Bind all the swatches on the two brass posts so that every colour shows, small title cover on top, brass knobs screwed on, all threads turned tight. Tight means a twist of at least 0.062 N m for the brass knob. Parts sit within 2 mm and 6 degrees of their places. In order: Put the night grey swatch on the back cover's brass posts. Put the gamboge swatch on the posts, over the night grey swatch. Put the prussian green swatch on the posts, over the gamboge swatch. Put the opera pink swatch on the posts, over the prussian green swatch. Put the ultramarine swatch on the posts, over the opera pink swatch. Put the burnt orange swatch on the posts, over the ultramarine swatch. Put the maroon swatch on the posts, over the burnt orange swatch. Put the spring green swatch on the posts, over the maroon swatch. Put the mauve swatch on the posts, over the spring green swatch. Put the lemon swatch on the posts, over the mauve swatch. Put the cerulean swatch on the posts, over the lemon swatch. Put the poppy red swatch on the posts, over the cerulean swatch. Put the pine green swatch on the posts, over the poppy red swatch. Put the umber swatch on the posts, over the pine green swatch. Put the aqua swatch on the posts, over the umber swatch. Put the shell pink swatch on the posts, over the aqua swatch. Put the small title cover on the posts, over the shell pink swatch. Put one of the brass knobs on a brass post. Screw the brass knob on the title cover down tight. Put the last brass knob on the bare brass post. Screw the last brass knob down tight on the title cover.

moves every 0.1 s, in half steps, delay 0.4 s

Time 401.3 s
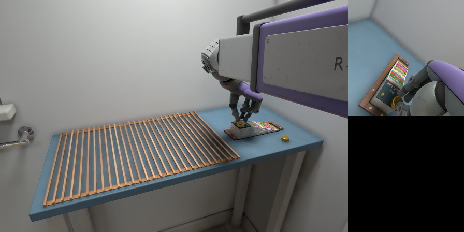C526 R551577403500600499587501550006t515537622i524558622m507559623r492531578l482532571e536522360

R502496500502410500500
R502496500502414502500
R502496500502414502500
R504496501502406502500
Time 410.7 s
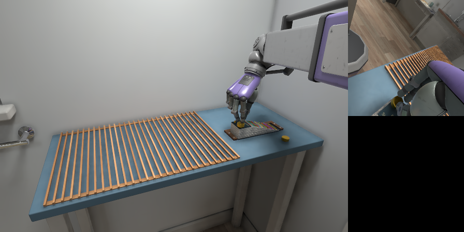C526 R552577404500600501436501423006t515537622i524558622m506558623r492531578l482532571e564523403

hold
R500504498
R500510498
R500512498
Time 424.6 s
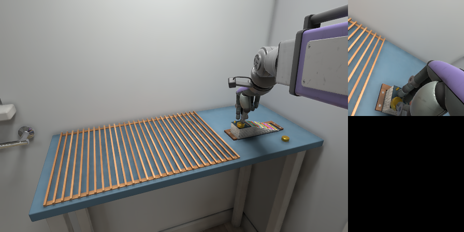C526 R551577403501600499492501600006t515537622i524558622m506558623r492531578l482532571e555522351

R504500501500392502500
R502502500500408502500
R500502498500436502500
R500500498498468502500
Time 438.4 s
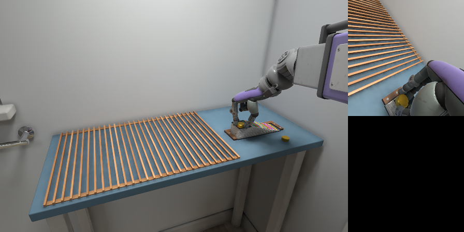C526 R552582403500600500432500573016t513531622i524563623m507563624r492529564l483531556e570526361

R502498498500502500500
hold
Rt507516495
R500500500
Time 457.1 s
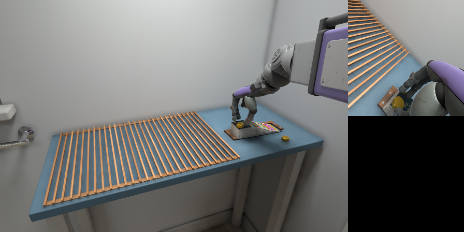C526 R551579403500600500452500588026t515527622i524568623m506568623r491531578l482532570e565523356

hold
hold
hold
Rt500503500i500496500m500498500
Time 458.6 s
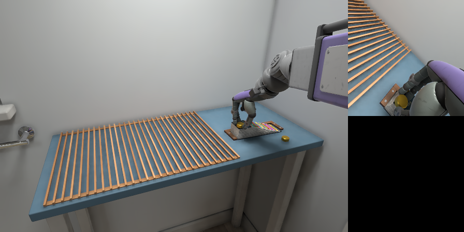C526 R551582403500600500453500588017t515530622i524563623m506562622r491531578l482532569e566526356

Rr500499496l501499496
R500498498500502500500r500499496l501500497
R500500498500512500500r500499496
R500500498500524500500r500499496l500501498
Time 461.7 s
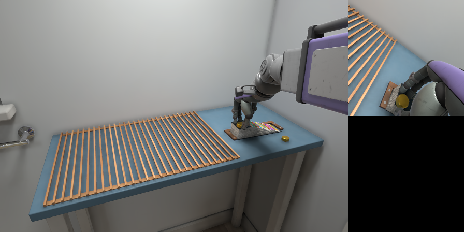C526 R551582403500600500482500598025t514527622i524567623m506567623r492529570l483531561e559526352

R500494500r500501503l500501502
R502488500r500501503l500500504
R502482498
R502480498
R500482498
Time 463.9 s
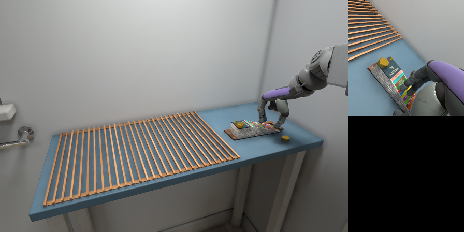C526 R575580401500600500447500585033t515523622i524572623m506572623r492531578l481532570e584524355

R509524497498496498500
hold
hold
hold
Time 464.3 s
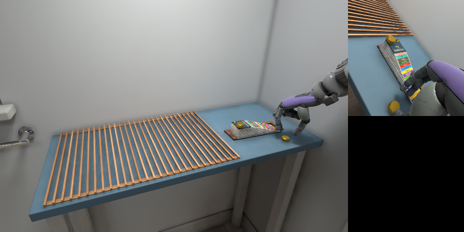C526 R588587400499600500431499572033t515523622i524572623m506572623r492531578l481532570e601530359

R498506500
R496516499
R498522500
R498520500
R500512498
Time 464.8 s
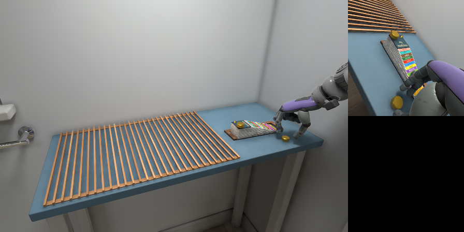C526 R589589400500600500430500571033t515523622i524572623m506572623r492531578l481532570e602532360

hold
hold
hold
Rt500501500m500499500
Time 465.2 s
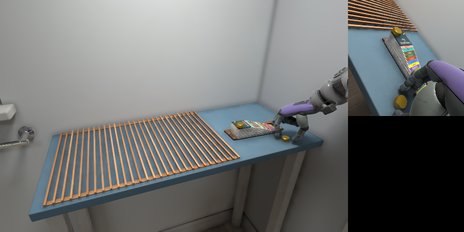C526 R588593400500600500430500572033t515523622i524572623m506572623r492531578l481532570e601536360

Rt500505500i500496500m500495500
Rt500508500i500493500m500492500
Rt500510500i500490499m500490500
Rt501500500i500497500m500499500
Rt501504499i499499500m500499499r500499498l501500499
Rt501508497i499499500m500497498r500499496l502499496
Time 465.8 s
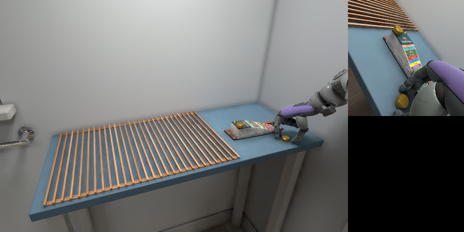C526 R588593399500600500430500572028t515526622i524570623m506569623r492531578l481532570e602536360

hold
Ri500496499m500495499r500499496l502499496
Rt500506499i500495499r500499496l502500496
Rr500499496l501499496
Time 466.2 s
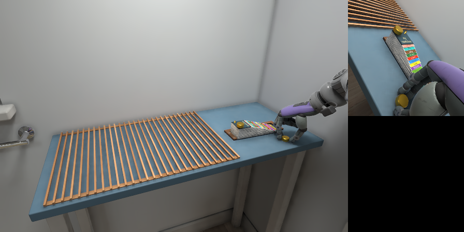C526 R588593399500600500430500572019t515530621i524565623m506565622r492531577l482532570e602536360

Rr500499496l501499496
R498490500t500508498r500499496l500499496
R498476502500498500500r500499496
R487456504500486500500r500499496
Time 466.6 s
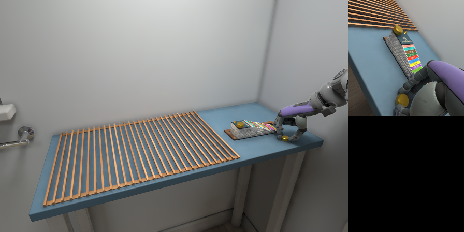C526 R588593399500600500430500572017t515531621i524564623m506564623r492530573l484531564e602536360

R470440509500470500500r500499496l501501499
R446438517500450500500
R427448524500432500500
R416462528500422502500r500500497l500501499
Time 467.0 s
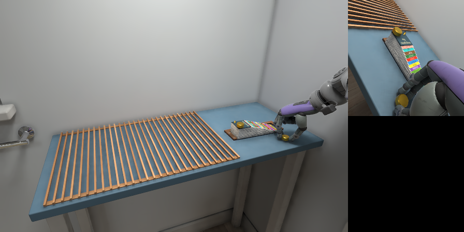C526 R588591400500600500429501571017t515531622i524564623m506564623r492529568l483530559e601532361

R412474530500418502500
R410486529500416502500
R410492529500414502500
R414496528500418502500
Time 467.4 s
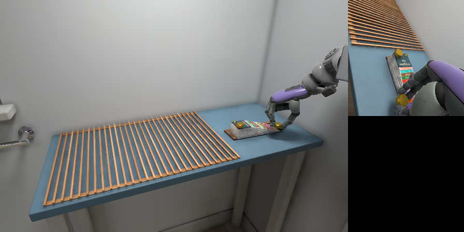C526 R579581403501600500412501547017t515531622i524564623m506564623r492528566l484530558e597525370

R420498527500424500500
R432498521500436500500
R451498516498454500500
R470498509498472502500
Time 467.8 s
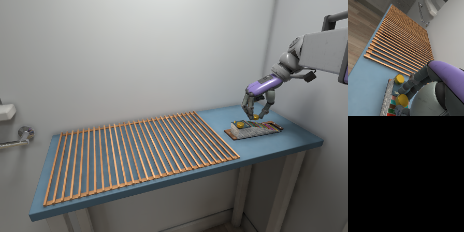C526 R562577408500600500400500493017t515531622i524564623m506564623r492528565l483531557e584523390

hold
hold
hold
hold
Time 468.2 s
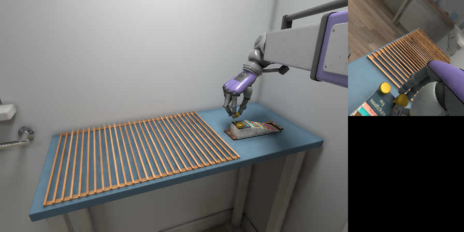C526 R548577413501600500414500449017t515531622i524564623m506564623r492528565l483531557e567523406

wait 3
Rt502508497r499501498
hold
hold
R510502488
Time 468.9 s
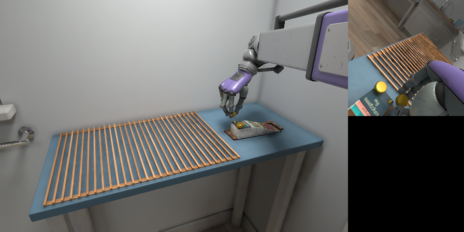C526 R547577414500600500415500447017t515531622i524564623m506564623r492528565l483531557e567523407

R517508481
R515510482t500507498
R507510493
R502508498
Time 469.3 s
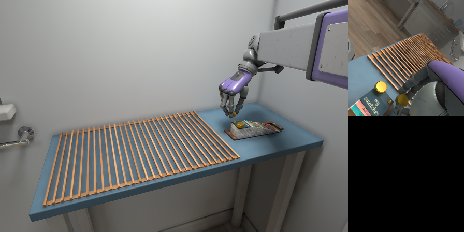C526 R547577413500600500415500447017t516531621i524564623m506564623r492529564l483531556e567524407

R500506498
R500506498
R500506498
R500506498
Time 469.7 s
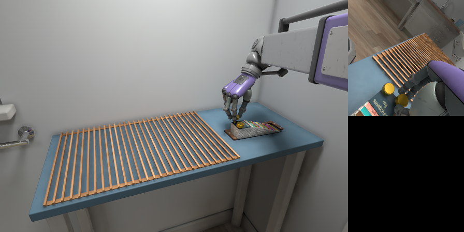C526 R549580411500600500415500447017t516531621i524564623m506564623r492529564l483531556e569526405

R500504498
hold
hold
R502500498500512500500
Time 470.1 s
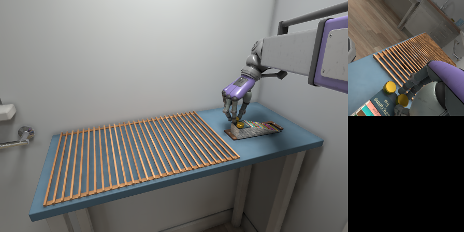C526 R549581411500600499415500447017t516531621i524564623m506564623r492529564l483531556e569527405

R502500498500528500500
R502500498502544500500
R502500498502554500500
R500500498500560500500
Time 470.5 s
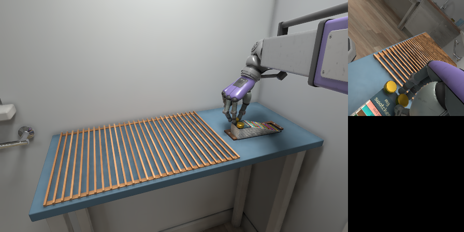C526 R549582411500600499414500448017t516531621i524564623m506564623r492529564l483531556e569527404

R500500498500562500500
R500500498500562500500
R502498498502560500500
R502500498502560500500
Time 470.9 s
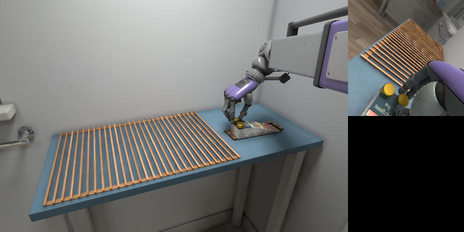C526 R549582411500600500403500474017t515532621i524564623m506564623r492529564l483531556e572527398

R500500498500558500500
R500500498500552500500
R500500498500540498500
R500500498502524498500
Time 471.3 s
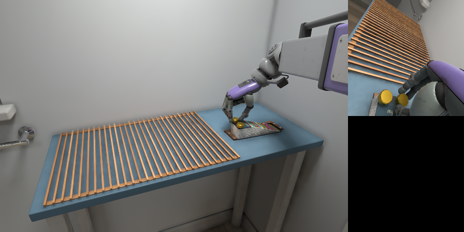C526 R549582411500600500402500520017t515532621i524564623m506564623r492529564l483531556e574527385

hold
hold
hold
Rt500503499i499498500m500497499r500500499
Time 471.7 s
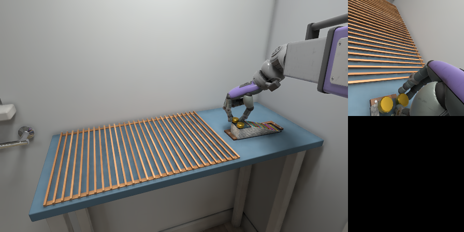C526 R549582411500600499411500546017t515532621i524564623m506564623r492529564l483531556e573526378

Rt499500500i500499500m500501500r500500499l501500500
Rt500499500i500501500r499500500l499500500
Rm500501500r499500500l499500500
Rt500499500i500501500m500501500r500501500l500500501
Rt500499500i500501500m500501500r501500500l501500500
Rt500499500i500502500m500501500
Ri500501500
Rt500498500m500502500r499500503l500499505
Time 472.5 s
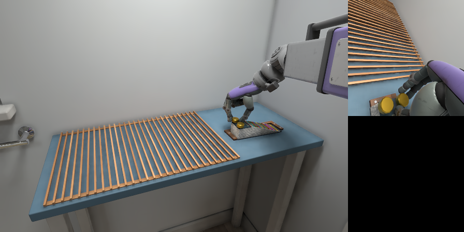C526 R549582411500600500412500548021t515530621i524566623m506566623r492529565l483531556e572527376

R500496500r499502506l500500509
R500494500i499501500m500501500r499502509l500500508
R498490498r500501505l500501508
R498486498r500501503l500501505
R500482498t500499501r500501503l500502504
R502480498r500501503l500501502
R502482498l500501502
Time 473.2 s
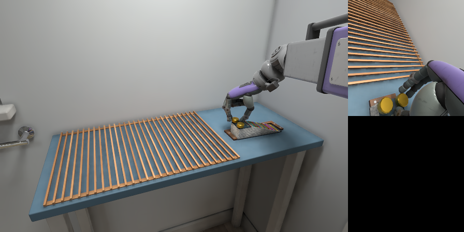C526 R549582411500600500412500548024t515528621i524567623m506568623r492530571l482531563e572526376

R500486498r500500501l500500502
hold
R500496500l500500502
hold
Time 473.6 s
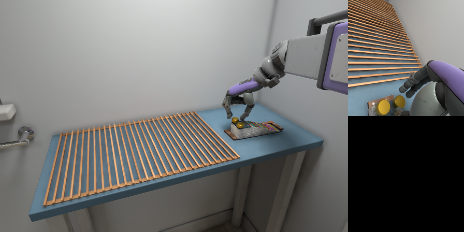C526 R549578411500600500412500548026t515527622i523568623m506568623r492531577l482532568e572523376

hold
R502498498500478500500t500503500i500498500m500498500
R504496499500452500500t500506500i500495500m500495500
R504496501500424500500i500495500m500495500
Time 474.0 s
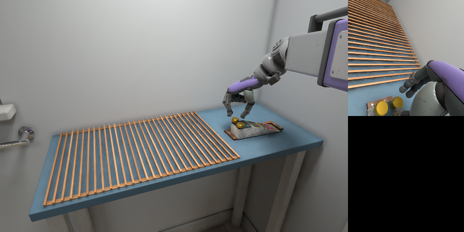C526 R549577411500600500412500548026t515527622i523568623m506568623r492531578l482532570e572522376

R502498500498408500500t500506500i500494500m500495500
R500498500498400500500t500505500i500495499m500495500
R500498500498398502500t500503499i500498500m500498500
R498498500498396502500t501507497i500497499m500496498r500499498l501500498
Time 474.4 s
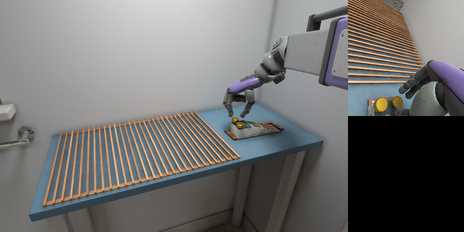C526 R550577411501600501404500529019t515531622i523565623m506565623r492531578l482532570e573522380

R498500502498400500500t500501500i500499500m500498500r499500500l501501500
R498500500498412500500t500501500i500501500m500499500
R498500500498430500500t500504499i499500500m500498499r500500498l501500499
R500498498498458500500t500499500i500501500m500500501r501500500l500500501
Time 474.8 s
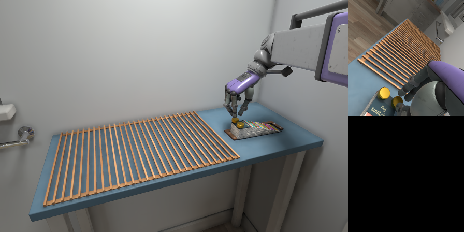C526 R550577411500600501410500456007t515537621i523560622m506560623r492531578l482532570e571523402

Ri500501500m500501500r501500500
R500498498t500501500i500499500m500499500r500500499l500500501
Rt501508497i500496499m500496498r500499496l501499497
Rt501510496i500495499m500495498l502499496
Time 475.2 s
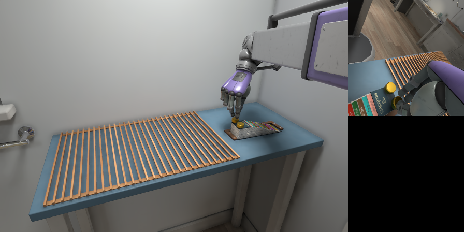C526 R549577411500600500439500421003t515540621i523559622m506557622r491531577l482532569e563523410

R500502498r500499496
R500506498r500499496l502500496
R500510498t499492504i500502501m500504502r499501503l500501502
R502510498r499501503
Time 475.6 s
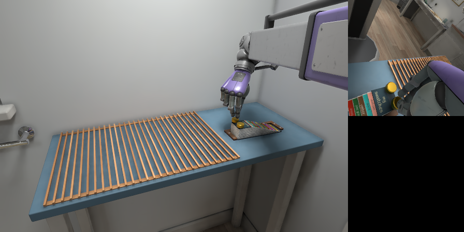C526 R549577411500600499442500419000t516545619i523557622m506555621r492531575l482531567e562523411

R502508498502506500500l500500503
R502504498502518500500t500495501r500500502l500501502
R500504498500534500500t500495501l500501502
R500504498500546500500t500495501m500502501r500500501l500501502
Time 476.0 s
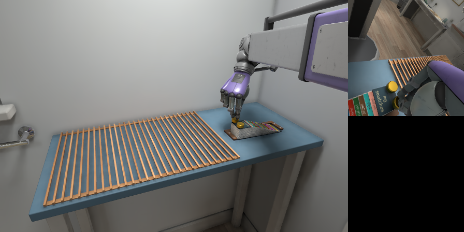C526 R549579411500600499442499419001t515541621i523558622m506557622r491531576l482532567e562525411

R502504500500550500500t500499500l500500502
R502504498500544500500m500503502
R502504498500532500500t500501500m500503502
Rm500503502
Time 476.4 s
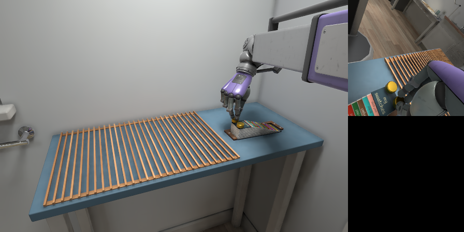C526 R549579411500600500427500431005t515537622i523558622m506556622r491531578l482532569e565525408

Rm501504502
hold
Rm501505502
R502504500500506498500
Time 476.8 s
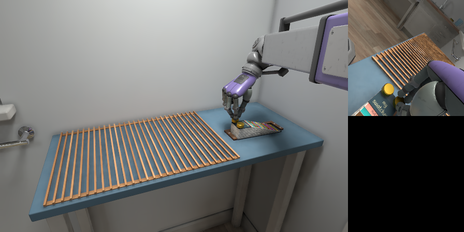C526 R549579411500600500414500449005t515537622i523558622m506557622r491531578l482532570e569525404

R502504500500526498500
R502504498500552500500m500505502
R503504496500580500500
R503502496500600500500
R500502498500610500500
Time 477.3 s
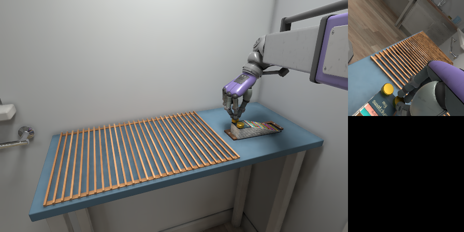C526 R549579411500600500411500454005t515537622i523558622m507557623r491531578l482532570e570524403

R500502498500614500500
R500502498502614500500
R498502498502612498500
R498502498502610498500
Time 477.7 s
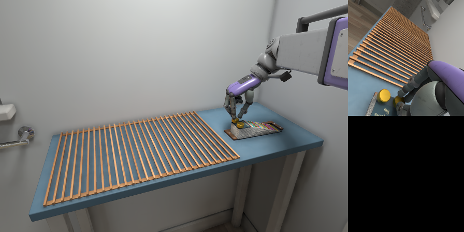C526 R550579411500600500400500504006t515537622i523558622m506558623r491531578l482532570e574524392

R498502500500606500500
R498502500502596500500
R500504500502588500500
R500502500502580498500
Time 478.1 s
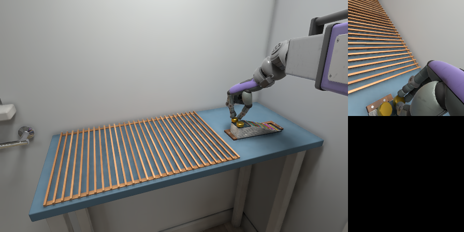C526 R549579411500600499436501577006t515537622i523558622m506559623r491531578l482532570e567523368

R502502500500578500500
R502502502500578500500m499504502
R502502500500582500500
R500502500500590498500
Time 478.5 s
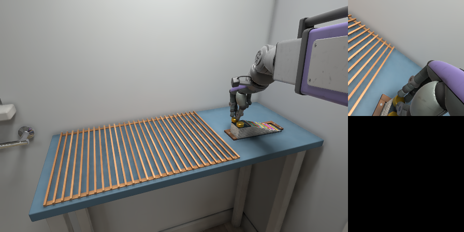C526 R549579411500600500491500600006t515537622i523558622m506558623r491531578l482532570e556523359

R500502500500600498500m500505502
R498502500500608498500
R498502500500612498500m501505502
R498500502500614498500m501499500
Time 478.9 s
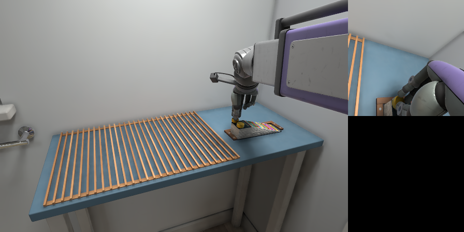C526 R549579411499600499544501590005t515537622i523558622m506557623r491531578l482532570e543523360

R500500502500612500500m500497499
R500500502498612500500m500496498
R500500502498612500500m500496498
R500502502498598500500m500496498
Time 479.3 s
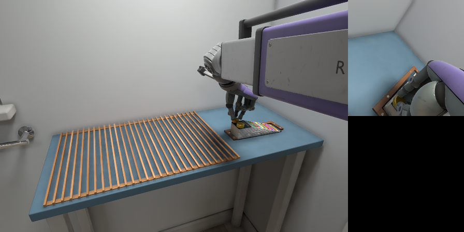C526 R549579411500600500593500538008t515537622i523558622m506562625r491531578l482532570e530524372

R502502502498578500500
R502500500498544500500
R502498500498520500500t501500500m500496498
R500490500
